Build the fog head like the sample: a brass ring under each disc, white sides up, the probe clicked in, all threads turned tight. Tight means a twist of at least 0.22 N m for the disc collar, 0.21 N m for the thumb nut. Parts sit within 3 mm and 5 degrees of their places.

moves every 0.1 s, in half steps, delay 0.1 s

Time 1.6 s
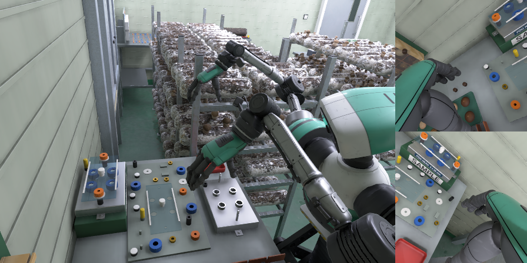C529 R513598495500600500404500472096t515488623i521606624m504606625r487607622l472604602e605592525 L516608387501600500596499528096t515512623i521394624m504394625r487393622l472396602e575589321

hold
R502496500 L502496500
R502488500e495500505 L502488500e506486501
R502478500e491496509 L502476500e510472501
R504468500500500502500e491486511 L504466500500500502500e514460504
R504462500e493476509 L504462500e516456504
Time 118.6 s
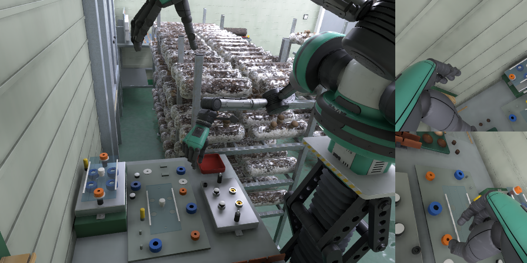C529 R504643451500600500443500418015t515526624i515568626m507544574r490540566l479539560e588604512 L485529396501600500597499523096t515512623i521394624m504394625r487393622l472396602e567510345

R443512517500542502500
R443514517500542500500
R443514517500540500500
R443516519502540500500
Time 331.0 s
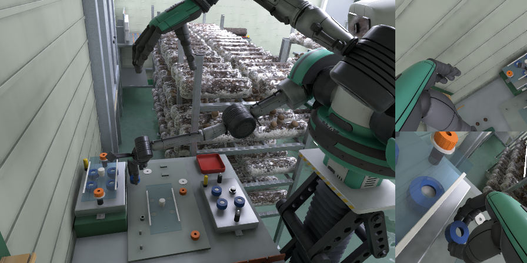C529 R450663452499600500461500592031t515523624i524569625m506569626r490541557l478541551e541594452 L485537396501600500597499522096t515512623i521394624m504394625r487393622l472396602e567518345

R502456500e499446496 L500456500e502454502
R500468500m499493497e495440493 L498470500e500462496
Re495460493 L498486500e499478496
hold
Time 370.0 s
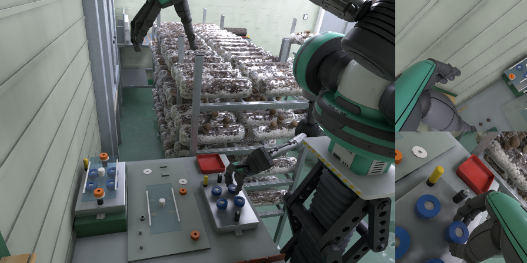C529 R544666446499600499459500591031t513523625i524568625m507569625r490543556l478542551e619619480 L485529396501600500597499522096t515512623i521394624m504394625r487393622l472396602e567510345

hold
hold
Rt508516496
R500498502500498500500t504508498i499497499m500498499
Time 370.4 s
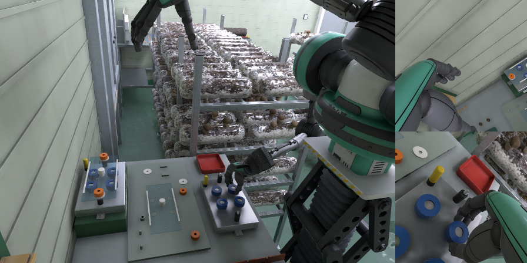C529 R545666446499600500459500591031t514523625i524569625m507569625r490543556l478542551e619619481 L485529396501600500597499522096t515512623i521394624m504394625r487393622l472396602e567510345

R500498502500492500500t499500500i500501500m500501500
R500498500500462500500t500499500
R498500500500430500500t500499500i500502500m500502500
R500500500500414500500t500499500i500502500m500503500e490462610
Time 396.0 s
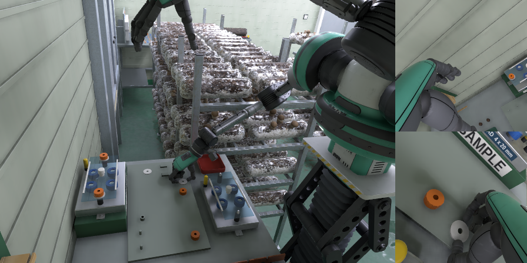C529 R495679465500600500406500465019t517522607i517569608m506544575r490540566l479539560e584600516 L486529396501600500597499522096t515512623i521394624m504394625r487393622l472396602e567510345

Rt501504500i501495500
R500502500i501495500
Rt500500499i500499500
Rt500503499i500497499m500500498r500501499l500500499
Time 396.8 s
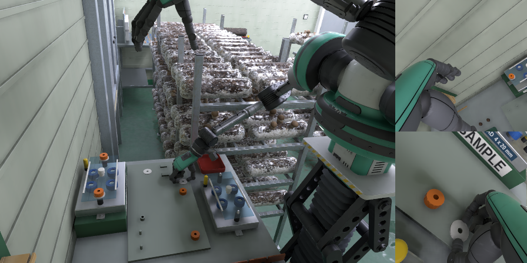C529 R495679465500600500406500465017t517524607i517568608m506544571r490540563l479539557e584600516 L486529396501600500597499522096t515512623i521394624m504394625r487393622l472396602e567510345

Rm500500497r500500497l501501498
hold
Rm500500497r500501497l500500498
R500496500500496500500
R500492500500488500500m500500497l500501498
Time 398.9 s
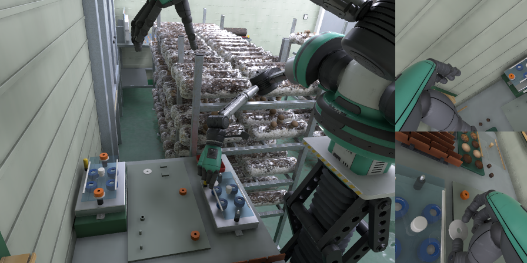C529 R525654432500600501487501401017t517524607i517567608m506545564r490541558l478541552e573588521 L486529396501600500597499522096t515512623i521394624m504394625r487393622l472396602e567510345

R556506437498460500500
R556510438500460500500
R552512442500460500500
R544516451500460500500
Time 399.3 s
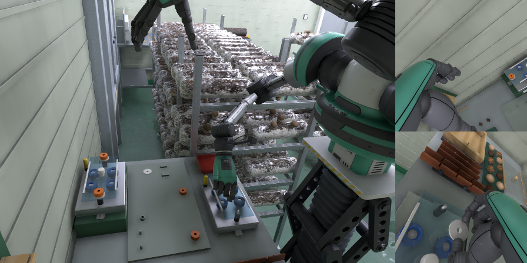C529 R538656417500600500520500402017t517524607i517567608m506545564r490541558l478541552e570595512 L486529396501600500597499522096t515512623i521394624m504394625r487393622l472396602e567510345

R533520464500460500500
R521520476500462500500
R511516489500470500500
R504508497
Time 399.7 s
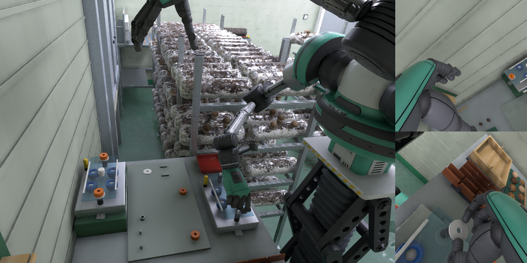C529 R543660412500600500545500411017t517524607i517567608m506545564r490541558l478541552e566599505 L485529396501600500597499522096t515512623i521394624m504394625r487393622l472396602e567510345

hold
hold
hold
R500500498
R499502496
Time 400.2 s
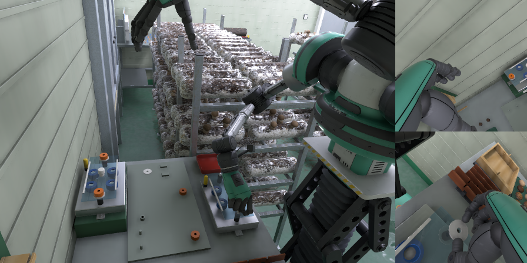C529 R543661412500600500546500411017t517524607i517567608m506545564r490541558l478541552e566599505 L486529396501600500597499522096t515512623i521394624m504394625r487393622l472396602e567510345

R497506494
R497506496
R498506500
R500506502
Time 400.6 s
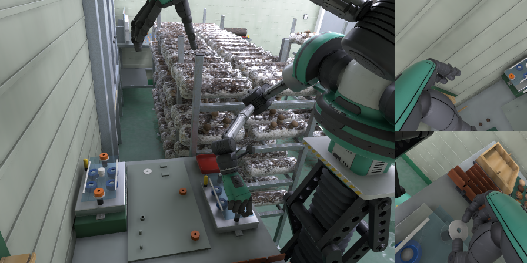C529 R543662411500600500546500411017t517524607i517567608m506545564r490541558l478541552e566600504 L485529396501600500597499522096t515512623i521394624m504394625r487393622l472396602e567510345

R502506500
R502508500
R500508500
R500510500
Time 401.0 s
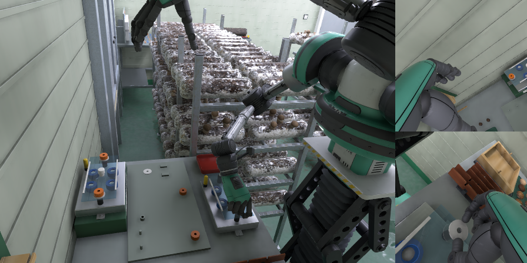C529 R543664411500600500546500411017t517524607i517567608m506545564r490541558l478541552e566600503 L486529396501600500597499522096t515512623i521394624m504394625r487393622l472396602e567510345

R500508500
hold
R500502500
R500504500
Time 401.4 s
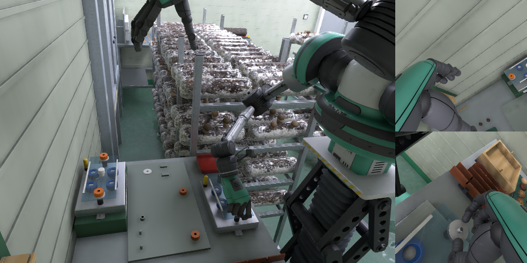C529 R543665411500600500546500411017t517524607i517567608m506545564r490541558l478541552e567601503 L485529396501600500597499522096t515512623i521394624m504394625r487393622l472396602e567510345

R500504500
R502504500
R502504500
R500500500
hold
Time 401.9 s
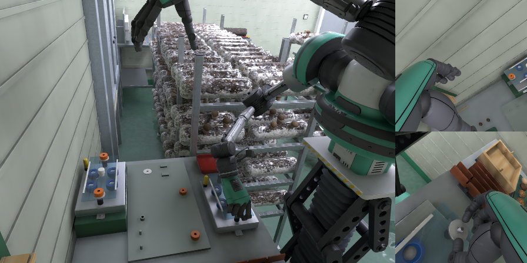C529 R543665411500600500546500411017t517525607i517567608m506545564r490541558l478541552e567601503 L485529396501600500597499522096t515512623i521394624m504394625r487393622l472396602e567510345

hold
Rt498502498r500501500
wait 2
Rt500501499i501497499
Rt501500500i500499500
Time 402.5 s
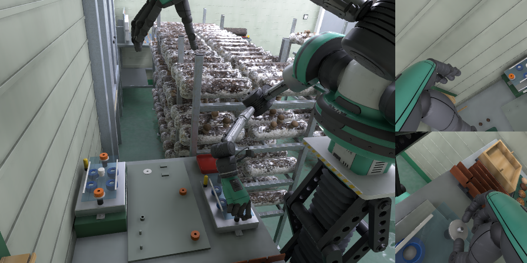C529 R543665411500600500546500411017t516525606i517568608m506545564r490542558l478541552e567601503 L486529396501600500597499522096t515512623i521394624m504394625r487393622l472396602e567510345

R502498500t501499500i500501500
Rt500498500
Rt500497500i500503500
R500500500t499494500i499507500m500499504r500498503l500499502
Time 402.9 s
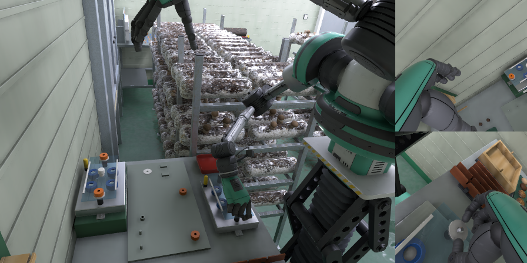C529 R543665411500600500546500411020t516522606i517570608m506545564r490542558l478541552e567601503 L485529396501600500597499522096t515512623i521394624m504394625r487393622l472396602e567510345

Ri499508500m500500506r500498504l500499503
Rt500496500m500500506r500498504l500499503
Rm500500506r500498503
Rr500500502l500500502
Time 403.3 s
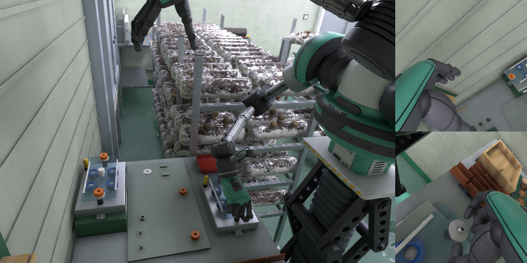C529 R543665411500600500546500411028t516517606i516577608m506544572r490539563l478540556e567601503 L485529396501600500597499522096t515512623i521394624m504394625r487393622l472396602e567510345

R500498500500502500500m500499503r500500502
R498486500500516500500r500500502
R496476503500532500500m500500501r500500502l501500502
R482470516500540500500
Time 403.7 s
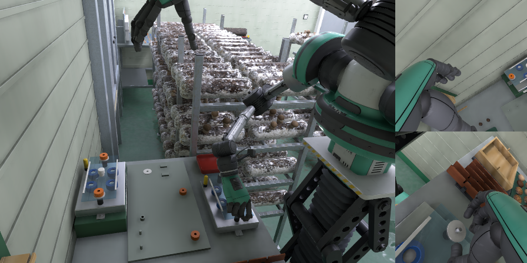C529 R542662411500600500533500405028t516517606i516577608m506543574r490539565l478540558e568600505 L485529396501600500597499522096t515512623i521394624m504394625r487393622l472396602e567510345

R466470528500540500500r500501501
R448476542500540500500r500501501l500500501
R435486550498542500500
R429494554498542500500l500499501
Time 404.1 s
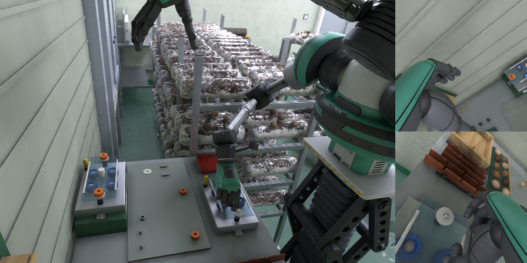C529 R533658419500600500507500400028t516517606i516577608m506544574r490540566l478540559e571595513 L486529396501600500597499522096t515512623i521394624m504394625r487393622l472396602e567510345

R427500555500540500500
R429504556500540500500
R429508556500540500500
R429510556500542500500
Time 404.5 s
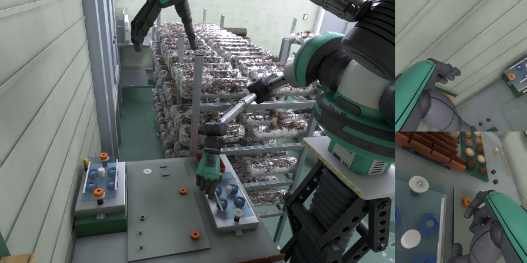C529 R516659432500600500474500403028t516517606i516577608m506544574r490540566l478539560e573592517 L486529396501600500597499522096t515512623i521394624m504394625r487393622l472396602e567510345

R429512556500542500500
R429512556500540500500
R429512554502540500500
R429514554502540500500
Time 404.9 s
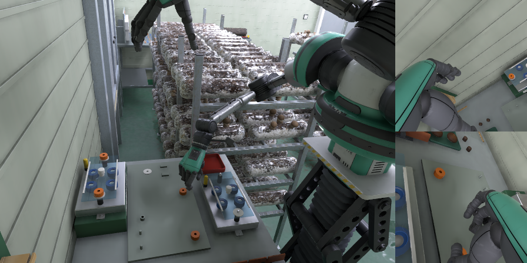C529 R501662444500600500447500415028t516517606i516577608m506544574r490540566l478539560e573591518 L485529396501600500597499522096t515512623i521394624m504394625r487393622l472396602e567510345

R429516554500540502500
R429516556500542502500
R429516554500542500500
R429518554500540500500
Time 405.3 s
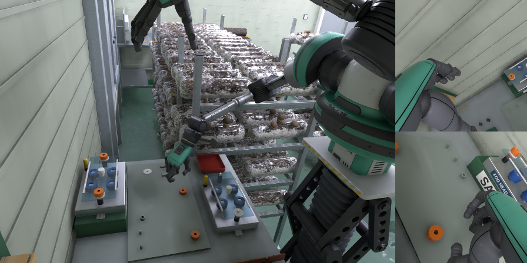C529 R488665454500600499427500432028t516517606i516577608m506544574r490540566l478539560e572593516 L486529396501600500597499522096t515512623i521394624m504394625r487393622l472396602e567510345

R429520554502540500500
R431520554502542502500
R429520554502542502500
R429522554500540502500
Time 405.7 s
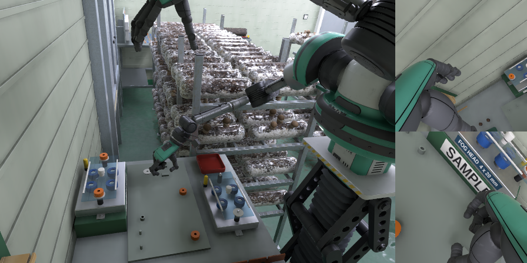C529 R473669466500600500410500456028t516517606i516577608m506544574r490540566l478539560e568596510 L485529396501600500597499522096t515512623i521394624m504394625r487393622l472396602e567510345

R431522552500540500500
R440520545502538500500
R449520536502536500500
R462518528502526502500
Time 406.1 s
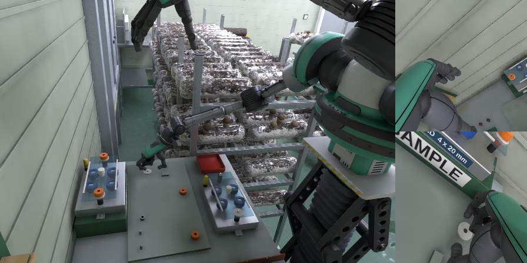C529 R460674476501600499401501485028t516517606i516577608m506544574r490540566l478539560e562599501 L485529396501600500597499522096t515512623i521394624m504394625r487393622l472396602e567510345

R473514519502516502500
R487508508502508502500
hold
hold
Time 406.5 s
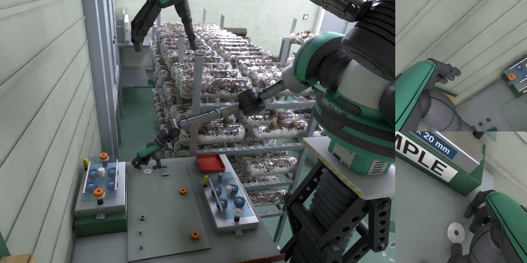C529 R457676478500600500400500490028t516517606i516577608m506544574r490540566l478539560e559599497 L485529396501600500597499522096t515512623i521394624m504394625r487393622l472396602e567510345

R500498500500500500500
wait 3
R502504500
R502508500
R500510500
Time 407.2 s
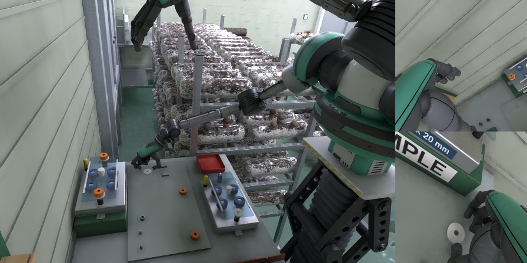C529 R458676478500600500400500490028t516517606i516577608m506544574r490540566l478539560e559599497 L485529396501600500597499522096t515512623i521394624m504394625r487393622l472396602e567510345

R500508500
R500506500
R500506500
R500504500
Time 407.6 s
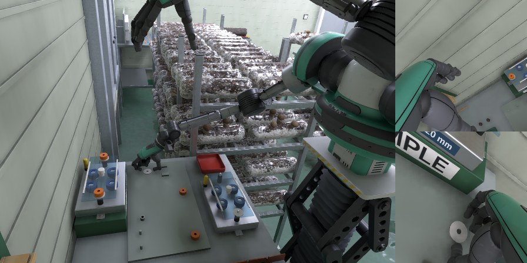C529 R458678478500600500400500490028t516517606i516577608m506544574r490540566l478539560e559599496 L485529396501600500597499522096t515512623i521394624m504394625r487393622l472396602e567510345

R500504500
hold
R500502500
R500504500
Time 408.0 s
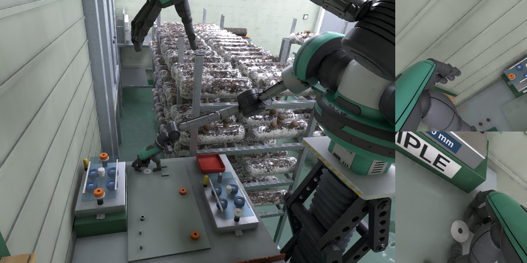C529 R458679478500600500401500490028t516517606i516577608m506544574r490540566l478539560e559599495 L485529396501600500597499522096t515512623i521394624m504394625r487393622l472396602e567510345

R500504500
R500504498
R500500500
hold
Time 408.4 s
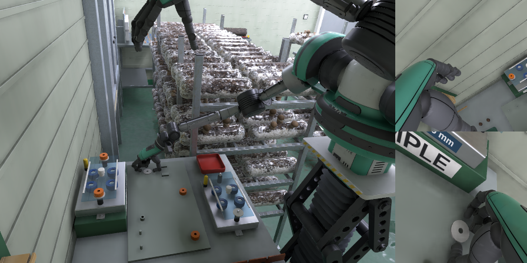C529 R458679478500600500401500490028t516517606i516577608m506544574r490540566l478539560e558599495 L486529396501600500597499522096t515512623i521394624m504394625r487393622l472396602e567510345

R500500500
hold
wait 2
Rt500505500i500495500
hold
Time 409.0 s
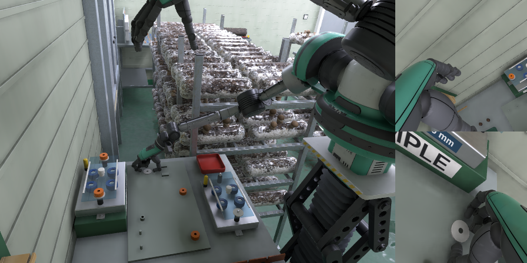C529 R457679478500600500401500490025t516519607i516574608m506544574r490540566l478539560e559599495 L486529396501600500597499522096t515512623i521394624m504394625r487393622l472396602e567510345

R500502500i501495500
Rt501502500i501495500
Ri501495500
Rt500501500i500495500
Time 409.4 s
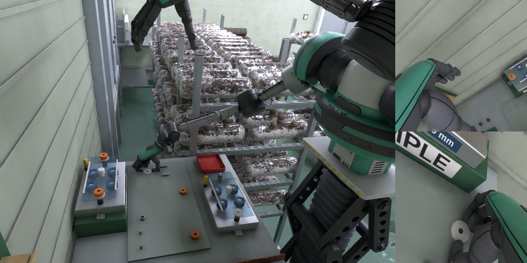C529 R457679478500600500401500490019t516522606i517569608m506544574r490540566l478539560e558599495 L486529396501600500597499522096t515512623i521394624m504394625r487393622l472396602e567510345

Rt500503500i500495500
R500502500t501504500i501495500
Rt501503500i500498500
Rt500502499i500498499m500500499r500500499l501500499
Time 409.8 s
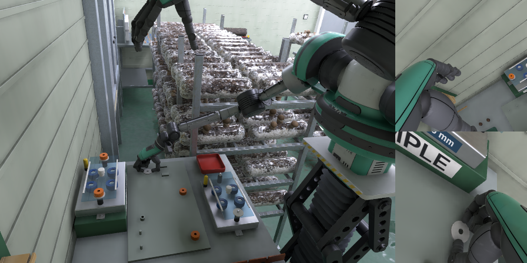C529 R457679478500600500400500490017t517523607i517566608m506544574r490540566l478539560e558599495 L486529396501600500597499522096t515512623i521394624m504394625r487393622l472396602e567510345

Rt500504498i500496498m500500497r500500497l501500497
hold
Rm500500497r500500497l501500497
Rt500503499m500500497r500500497l501500497
hold
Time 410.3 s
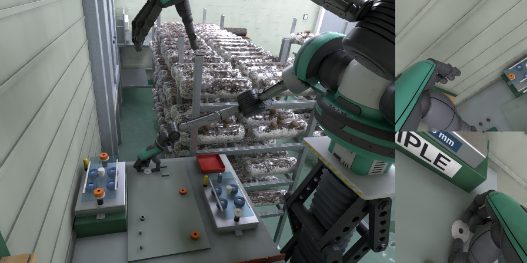C529 R458679478500600500401500490016t517524607i517567608m506544570r490540562l479539556e558599495 L486529396501600500597499522096t515512623i521394624m504394625r487393622l472396602e567510345

Rm500500497r500500497l500501498
hold
R500496500m500500497r500501498l500501499
R500490500500504500500
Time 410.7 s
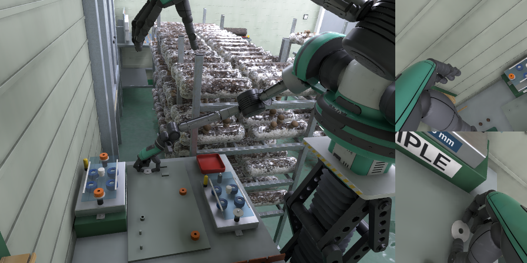C529 R458679478500600500400500490016t517524607i517567608m506544567r490540559l479540554e559599495 L486529396501600500597499522096t515512623i521394624m504394625r487393622l472396602e567510345

R504478499500508500500m500501498r500501498l500501499
R515462496500512500500
R533452492500516500500
R558452487500520498500m500500499r499501499
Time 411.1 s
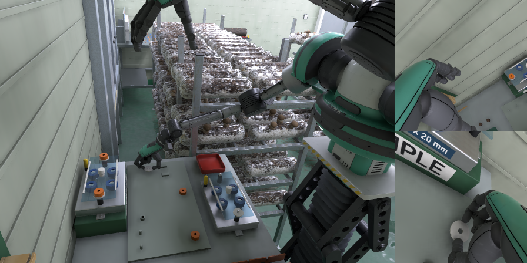C529 R462671477500600500400500500017t517524607i517567608m506545565r490541558l479541553e563600500 L485529396501600500597499522096t515512623i521394624m504394625r487393622l472396602e567510345

R579456484500524498500
R593462479500526498500
R600468476500528498500
R602476476498528498500
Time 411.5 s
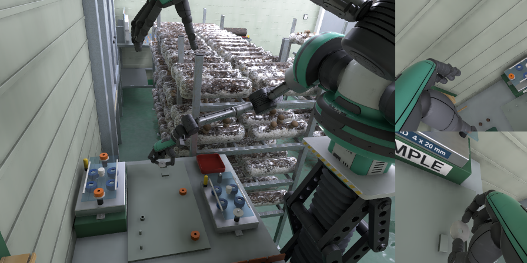C529 R481663472500600500402500519017t517524607i517567608m506545564r490542557l478541553e577602509 L486529396501600500597499522096t515512623i521394624m504394625r487393622l472396602e567510345

R604480475498528498500
R606484475500528498500
R606488475500528498500e553508511
R604492477500528498500e552508504
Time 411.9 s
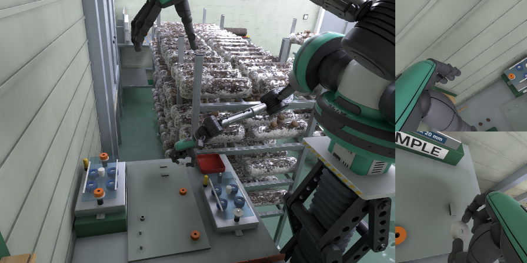C529 R502660467499600500408499539017t517524607i517567608m506545564r490542557l478541553e590604513 L486529396501600500597499522096t515512623i521394624m504394625r487393622l472396602e567510345

R604494477500528498500e553510499
R606494475500530496500e554512491
R602498476500528496500e552514488
R587502479500524498500
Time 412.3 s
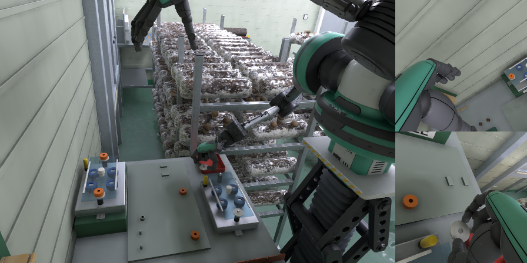C529 R523659463499600500417500556017t517524607i517567608m506545564r490542557l478541553e601606512 L486529396501600500597499522096t515512623i521394624m504394625r487393622l472396602e567510345

R570508485500518498500
R550510486500514498500
R531510492500508498500
R515506496500504498500
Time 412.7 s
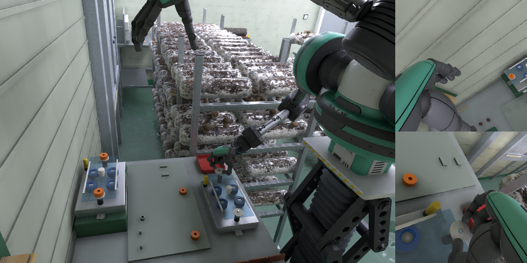C529 R533660460500600500423500563017t517524607i517567608m506545564r490542557l478541553e608608510 L486529396501600500597499522096t515512623i521394624m504394625r487393622l472396602e567510345

hold
hold
hold
R500502502
R498506502
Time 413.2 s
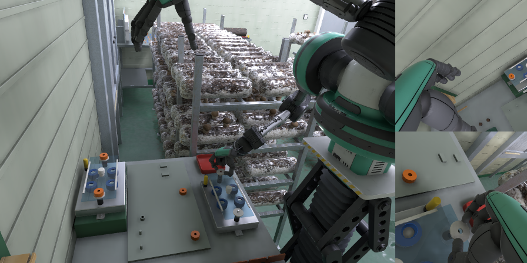C529 R533661460500600500423500564017t517524607i517567608m506545564r490542557l478541553e608608510 L485529396501600500597499522096t515512623i521394624m504394625r487393622l472396602e567510345

R498508502
R500506500
R500506500
R500506500
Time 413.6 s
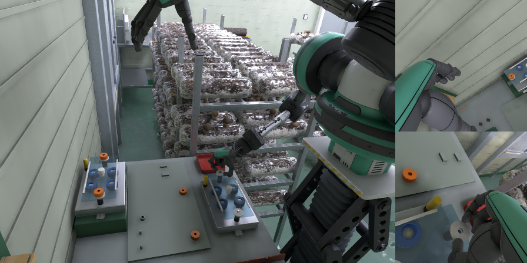C529 R532662461500600500423500564017t517524607i517567608m506545564r490542557l478541553e608608509 L485529396501600500597499522096t515512623i521394624m504394625r487393622l472396602e567510345

R500506500
R500508500
R500510500
R500508500
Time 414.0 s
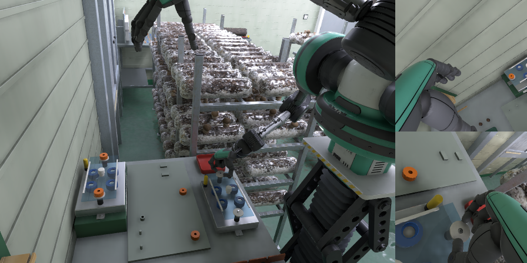C529 R532664461500600500423500564017t517524607i517567608m506545564r490542557l478541553e608608509 L486529396501600500597499522096t515512623i521394624m504394625r487393622l472396602e567510345

R500506500
hold
R500504500
R500504500
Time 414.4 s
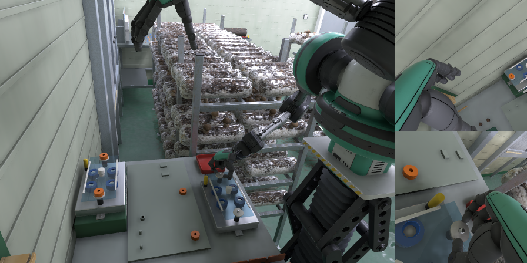C529 R532665461500600500423500564017t517524607i517567608m506545564r490542557l478541553e608608509 L486529396501600500597499522096t515512623i521394624m504394625r487393622l472396602e567510345

R500500500
hold
Rt499503498i501496499
hold
hold
